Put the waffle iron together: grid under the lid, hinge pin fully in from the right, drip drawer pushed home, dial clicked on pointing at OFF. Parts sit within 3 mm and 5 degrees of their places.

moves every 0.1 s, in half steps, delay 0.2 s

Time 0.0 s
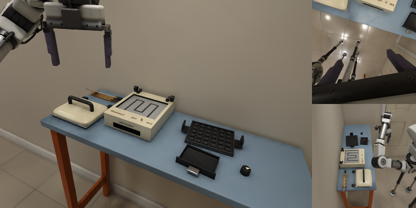C529 R458536359502600498600498507110e395520411

hold
B499498499
B497493495
B494486489
B490479483
B487473478
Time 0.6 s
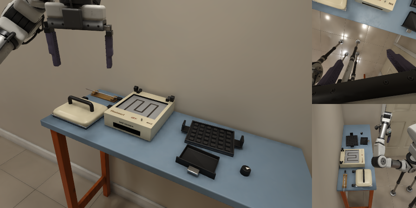C529 R460536357502600498600498506110e396520410

B485467474
B483463471
B481460468
B480458466
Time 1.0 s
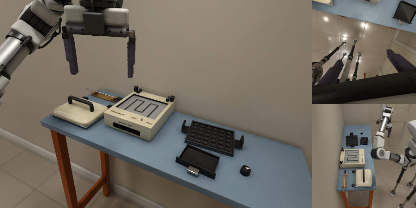C529 R476536344502600498600498500110e414520402

B480458466
B480458467
B481460468
B482463470
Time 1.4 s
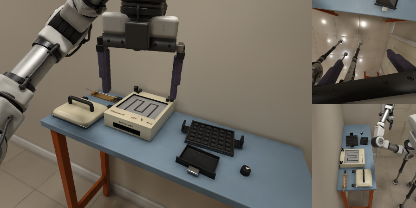C529 R498536323502600498600498490110e441520387

B484468474
B487473479
B491479483
B494486488
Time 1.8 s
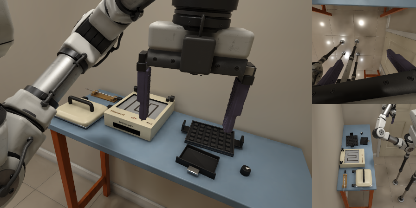C529 R514536303501600498598498482110e464520371

B497493494
hold
hold
hold
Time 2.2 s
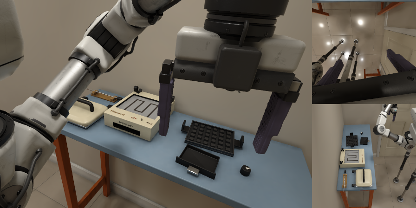C529 R520536296501600498598498480110e473520364

hold
hold
hold
R512508523502500499460
R523516551504502498460
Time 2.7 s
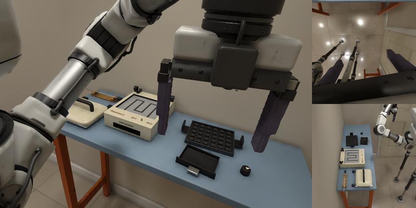C529 R520536297502600498598498480110e473520364

R537524578506504499460
R541528591508504498500e479526521
R546528596510504497500e470514520
R545528598510504497460e457496512
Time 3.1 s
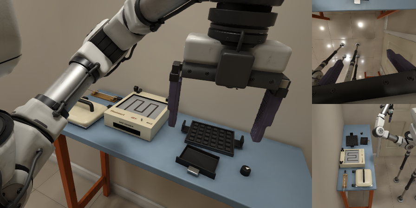C529 R525539308502600501597498478108e472524367

R545530598510504497460e465500511
R545532598510502497460e468496507
R543532599510504497470e472496507
R539530601509504496500e479502508
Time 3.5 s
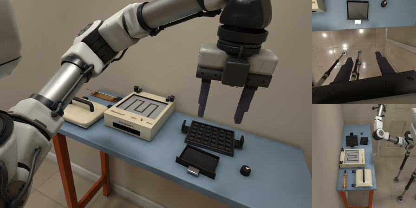C529 R535546327504600507597498475050e465526370

R536532603509504496500
R533536602510504497500
R527538603512504496500
R520540602512504496500
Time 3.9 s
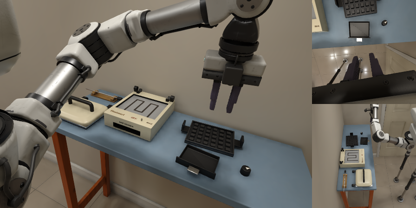C529 R543552348506599512596498473027e461527372

R509542603510504497500
R501544600510504497500
R484548597510504497500
R470550593512504496500
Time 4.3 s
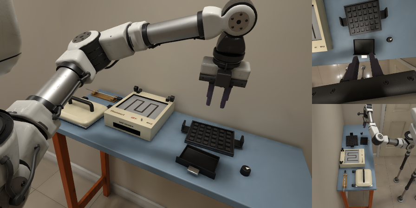C529 R547560369508598519595498470027e459532375

R459552588510504497500
R452554582510504497500
R452558578510504497500
R460562572511504499500
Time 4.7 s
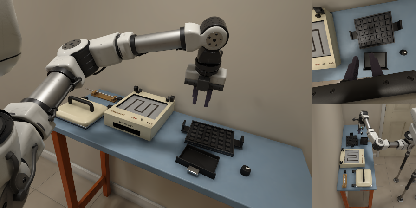C529 R541571388510596525594499467027e449539379

R478560554
R494554532504502500500
R503532514
hold
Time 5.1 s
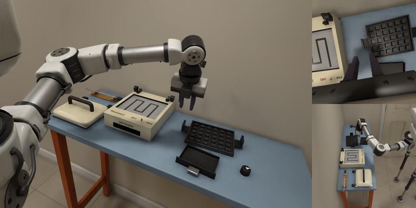C529 R534583401511595531594500465027e439545381

R500500500502500499500
hold
hold
R503522510e502520504
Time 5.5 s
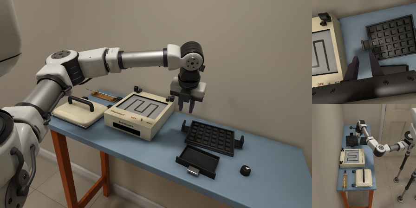C529 R535586402512594532593500465027e438548381

R505548520
R507576528
R507586532
R508580530
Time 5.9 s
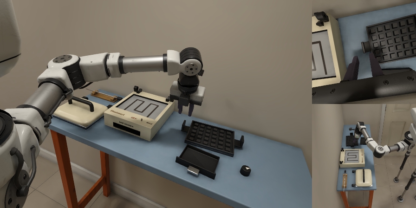C529 R535592405512594532594500465027e438551382

R507564523
R505544515
R503528510
R502514504
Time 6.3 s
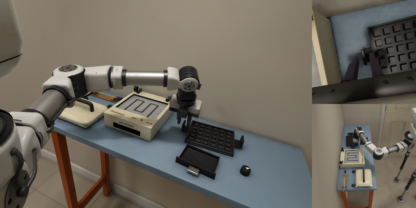C529 R537607410512594532594500465027e440558383

hold
hold
R500498500500500500473
hold
R500500500
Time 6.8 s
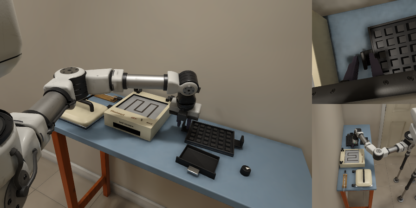C529 R537610411512594532594500465027e440560383

hold
hold
hold
hold
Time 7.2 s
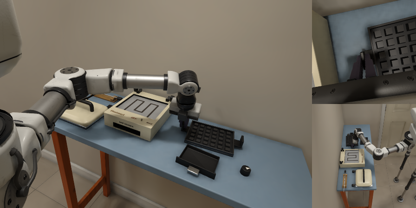C529 R537610411512594532594500465008e440560383

hold
R496476502
R491450504
R477428512
R457422517e457474495
R438420524
R429420529501502497500
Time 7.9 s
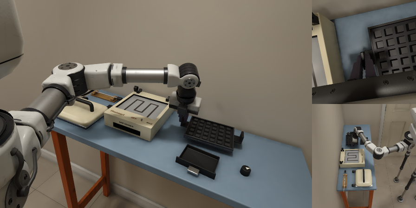C529 R535602412511594532593501464008e439556382

R426420530
R424424531499502498500
R419430534
R413440537499502498500
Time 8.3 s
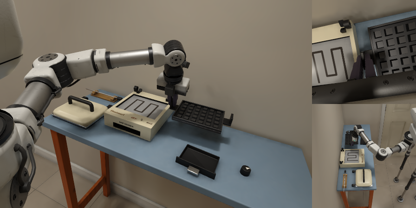C529 R521586418512594533593501463008e427549381

R407454537
R402470540501502497500e431508478
R398494542
R400516541499502498500
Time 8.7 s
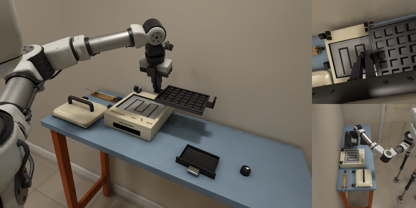C529 R504574425512594532592501461008e415545377

R403532539
R406542536
R412548535501502497500
R423550529
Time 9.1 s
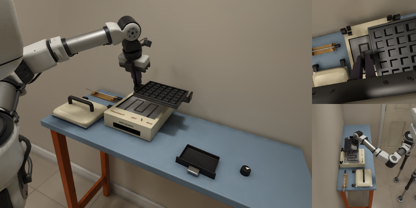C529 R484576434512594532591501460008e401549373

R450548521
R473546509498500496500
R492528502
hold
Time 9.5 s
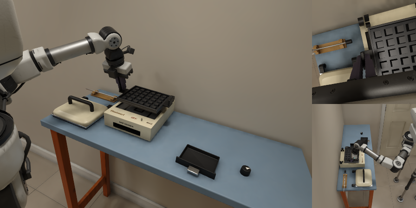C529 R468587441513594532591502459008e392556368

hold
R502498499
hold
R502502499498500496500
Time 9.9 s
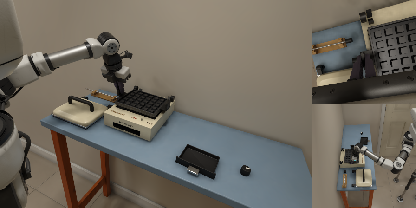C529 R467591441513594532591501459008e390559368

R502506499
R502510499
R500512500
R500512500
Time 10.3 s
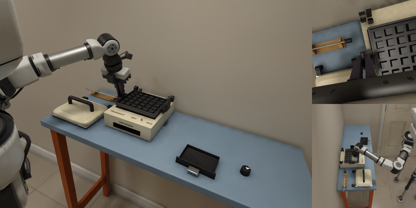C529 R467592441514594531591501459008e390559368

R500512500
R502510499
R502508499
R501504497
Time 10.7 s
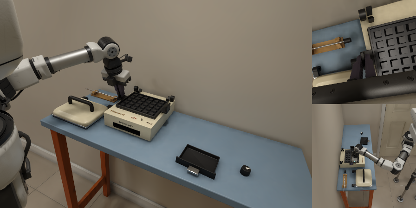C529 R467595441514594531591501459008e390561368

R499502498
hold
hold
R500498500499500498500
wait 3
R500500500500500500514
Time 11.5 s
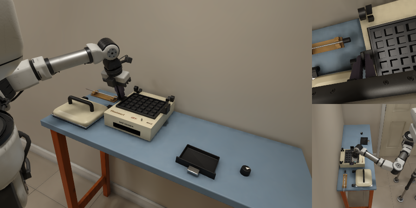C529 R467595441514594531591500459008e390561368

hold
hold
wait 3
R498492496
R495470489
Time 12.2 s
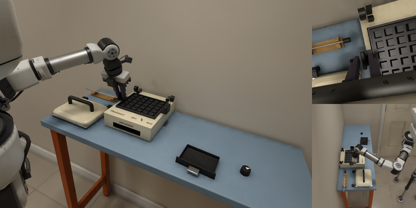C529 R467595441514594531591500459022e390561368

R488450481500496500516
R479448477498486496500
R472458476497476495500
R463474476496468493500
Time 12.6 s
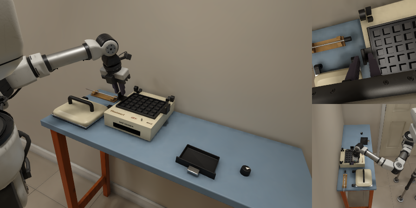C529 R466590439514594531592500460022e389558367

R460484478496464491500
R460490478496462491500
R461490479496462493500
R461490479496462493500
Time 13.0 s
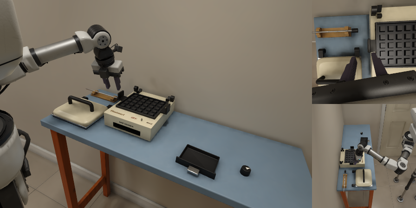C529 R460584434512594532598494479038e384556363

R461490479496462491500
R458490478496462491500
R458490478496462493500
R461490479498462492500e476500474
